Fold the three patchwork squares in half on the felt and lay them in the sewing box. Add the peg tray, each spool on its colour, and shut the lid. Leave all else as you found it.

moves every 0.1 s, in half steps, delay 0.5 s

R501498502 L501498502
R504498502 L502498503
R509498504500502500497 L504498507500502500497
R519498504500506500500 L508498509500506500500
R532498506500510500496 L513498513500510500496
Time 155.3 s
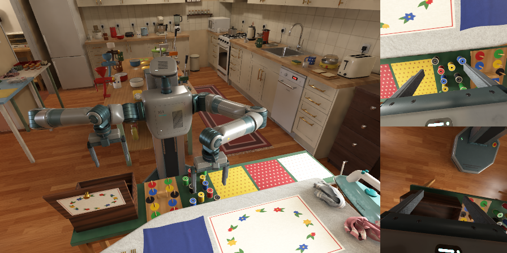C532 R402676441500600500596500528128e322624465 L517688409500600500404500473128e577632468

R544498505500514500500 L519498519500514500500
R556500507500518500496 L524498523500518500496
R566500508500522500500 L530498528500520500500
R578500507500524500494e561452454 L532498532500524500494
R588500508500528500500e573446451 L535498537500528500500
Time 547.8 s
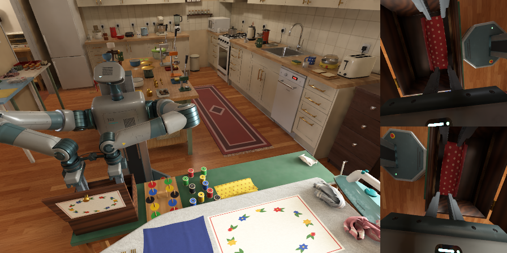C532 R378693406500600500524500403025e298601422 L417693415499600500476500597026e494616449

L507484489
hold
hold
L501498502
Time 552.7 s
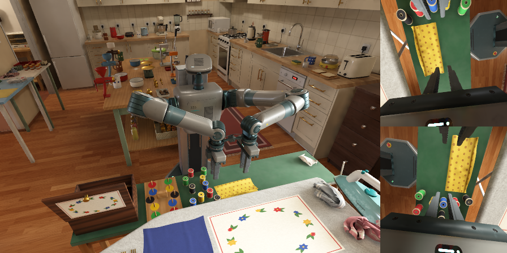C532 R527697433499600500524500403025e448601447 L565697443499600500475500597026e635622491

hold
hold
R498498501 L497496502
hold
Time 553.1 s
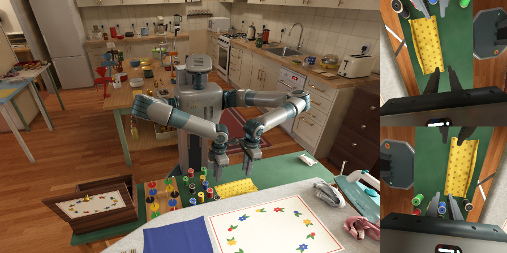C532 R529700434499600500524500403025e450602446 L568700443499600500475500597026e637624492

L497498502
hold
R498498501
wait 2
R502512499 L502510499
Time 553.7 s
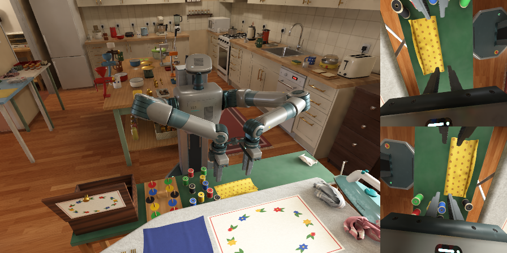C532 R529700433500600500524500403025e450602446 L567700443500600500475500597026e637624492

R504526495500498500500 L504524500500498500500
R506542494500496500500 L508540497500496500500
R506548491 L508550497
R504546495 L506548498
R502540499499498498500 L503540501
R501530502 L499530503
R499522503 L498522501
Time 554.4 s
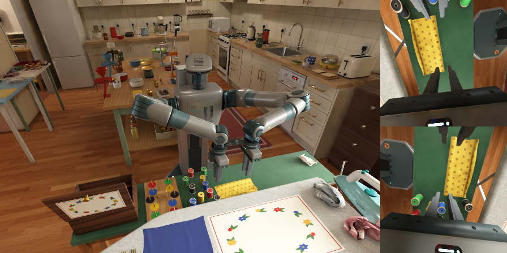C532 R530701433500600500525500403025e451603445 L568701443500600500475500597026e637625491

R498512501
hold
hold
R499500503500500500497 L499498503500498500497
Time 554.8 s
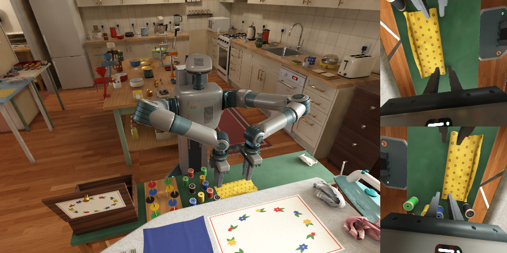C532 R531709432500600500526500403025e453608443 L569709442499600500473499596026e638629490

hold
R498498501500500500496 L499498503500500500495
hold
R498498501500500500494 L498498501500500500495
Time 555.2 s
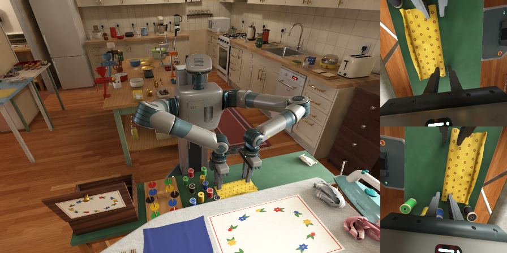C532 R531712432500600500527500404025e453610442 L569712442500600500474500596026e638631490

hold
R501498502500500500496 L500498500500500500495
hold
R500498500
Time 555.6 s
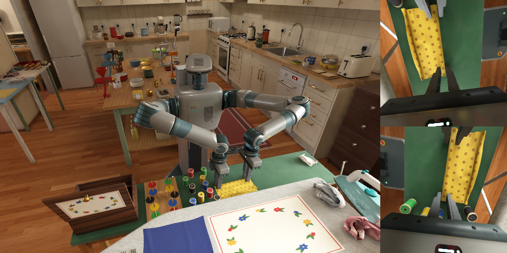C532 R531712432500600500527500404018e453610442 L569712442499600500473500596017e638631490

hold
L498498501
hold
hold
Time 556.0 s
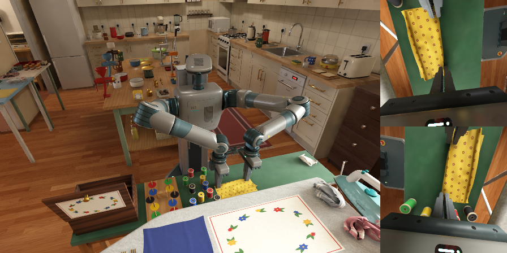C532 R530712432500600500527500404005e453610442 L569712442499600500473499596005e638631490

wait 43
R499498503500500500495 L499498503500500500495
hold
hold
hold
hold
hold
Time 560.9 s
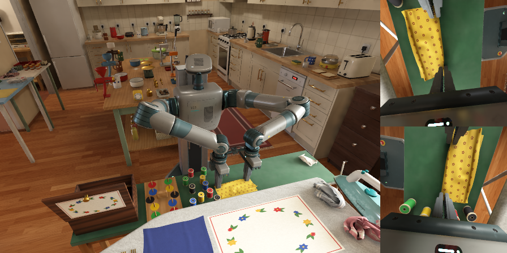C532 R531712431500600500527500404005e453610442 L569712442499600500473499596005e638631490

L500498500
hold
hold
R498496501 L498496501
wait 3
R499494503500500500510
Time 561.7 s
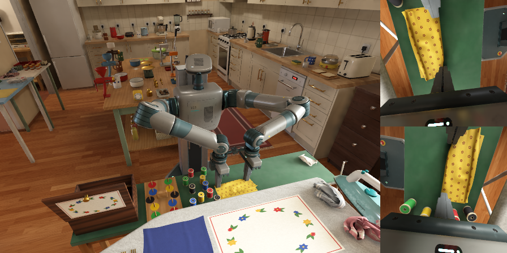C532 R531712432500600500527500404000e453610442 L569712442499600501473499596002e638631490

R499490503
R499486503
R498486501500500500510
R498486501e502492503
R499488503500500500507
